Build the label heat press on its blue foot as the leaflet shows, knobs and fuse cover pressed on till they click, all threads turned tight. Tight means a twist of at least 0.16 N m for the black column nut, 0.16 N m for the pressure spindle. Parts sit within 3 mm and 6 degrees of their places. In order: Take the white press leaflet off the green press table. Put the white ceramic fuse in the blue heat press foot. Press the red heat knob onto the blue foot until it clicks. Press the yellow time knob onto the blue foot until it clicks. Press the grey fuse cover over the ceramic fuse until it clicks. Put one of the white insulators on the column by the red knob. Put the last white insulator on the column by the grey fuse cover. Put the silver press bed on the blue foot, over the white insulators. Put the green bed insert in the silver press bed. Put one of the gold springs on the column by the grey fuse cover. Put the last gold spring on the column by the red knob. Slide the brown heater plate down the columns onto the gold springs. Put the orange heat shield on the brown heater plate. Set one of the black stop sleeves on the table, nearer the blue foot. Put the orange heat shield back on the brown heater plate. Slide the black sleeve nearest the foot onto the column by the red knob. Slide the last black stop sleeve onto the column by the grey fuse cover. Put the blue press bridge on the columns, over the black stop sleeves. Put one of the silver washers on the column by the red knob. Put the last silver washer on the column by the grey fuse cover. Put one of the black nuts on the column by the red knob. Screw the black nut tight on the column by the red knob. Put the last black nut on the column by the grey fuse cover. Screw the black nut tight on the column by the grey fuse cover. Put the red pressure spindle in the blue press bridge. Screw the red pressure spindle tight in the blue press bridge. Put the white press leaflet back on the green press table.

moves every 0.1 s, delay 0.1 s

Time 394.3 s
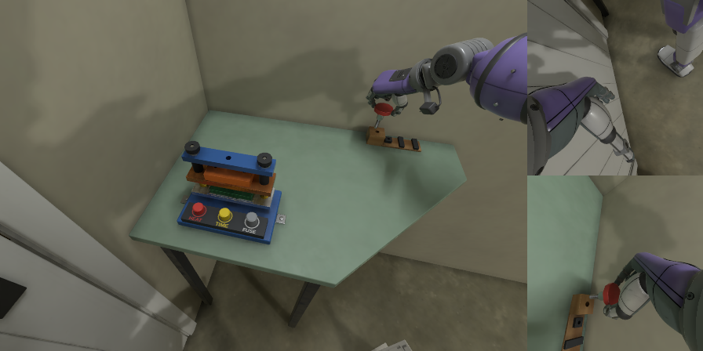C550 R576593385529589535423500564026t515518624i515574625m506544565r490542558e607535285 L425727182496576436523438425096t515512623i521394624m504394625r487393622e441602187 E488550

R457478476500493500500t500511498i501489498e505490495
R456479476500494500500t500509499i501490499m500500499e502490498
R455480475499494501500t500509499i501492499e500492500
R454481475499494501500t500508499e497494504
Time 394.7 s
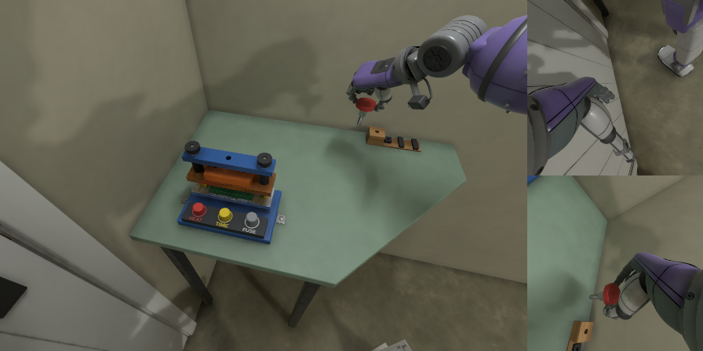C550 R561585376527589538418500557027t515518624i515574625m506545563r490543556e608532284 L425727183496576436523438425096t515512623i521394624m504394625r487393622e441602187 E488550

R455483476500495500500t500507499i500493499m500500501e495495506
R455484475500495500500t500506499i500494499m500500502r500500501e493495508
R454483475500495500500t500505499i500495499m500499503r500499502e492494509
R454485474499495500500r500499503e487494513
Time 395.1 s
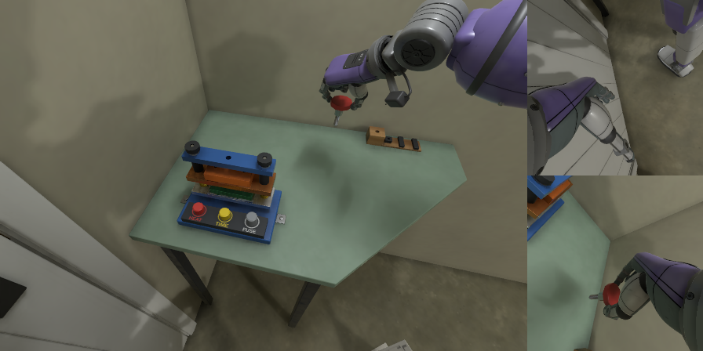C550 R541577366523589540414500551027t515517624i515574626m506545564r490543557e606529286 L425727183496577436523438425096t515512623i521394624m504394625r487393622e441602186 E488550

R455486475499495500500t501508499i501493499e486494514
R454487475500494501500t500512498i501489498r499500500e482495516
R453488474500494500500t501517498i502484497m500501499r500501498e481495517
R453488474500494500500m500501498e478494518
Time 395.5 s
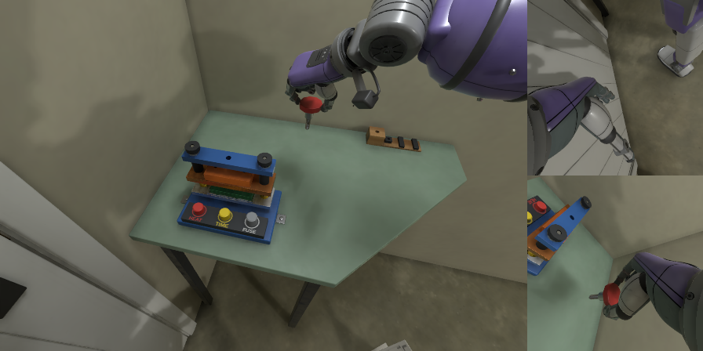C550 R519571353519589542410500543026t515518624i515574625m506544566r489542559e598526294 L425727183496576436523438425096t515512623i521394624m504394625r487393622e441602186 E488550

R454491475500494500500t501515498m500501498r500501498e473493519
R453492474500494501500t501512498i501488498m500500498e470494519
R454495474500493500500t500509498i500491498r500500499e469495518
R455499475500492500500t500506499i500493499e467497517
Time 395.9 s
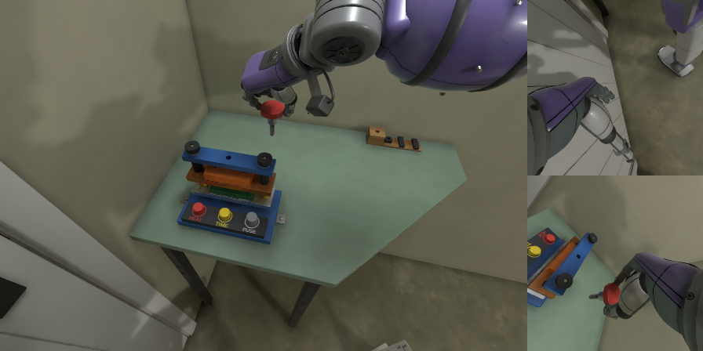C550 R499567343516589543406500535026t515518625i515574625m506545564r490543557e586524301 L425727182496576436523438425096t515512623i521394624m504394625r487393622e441602187 E488550

R460504478500492500500t500505499i500494499m500500501r500499501e471498514
R468509482500493500500t500507499i501493499m500500502r500499502
R480508488500494501500t500509499i501491499
R491505494t501511498i502490498m501500500r500501500
